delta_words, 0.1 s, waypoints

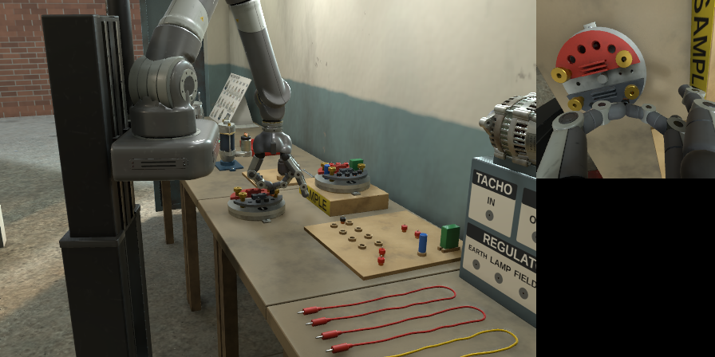R 9 468 1442, 0 100 0, 100 0 4, 0, tips 0 -11 158, 30 95 176, 0 8 160, -30 95 177. Base. Camera 1353, 0 29 96, 100 1 0

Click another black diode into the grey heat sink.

R right 1 down 10 away 1 tipaway 0t500506497i500500500m500491495r500500500 B500500500
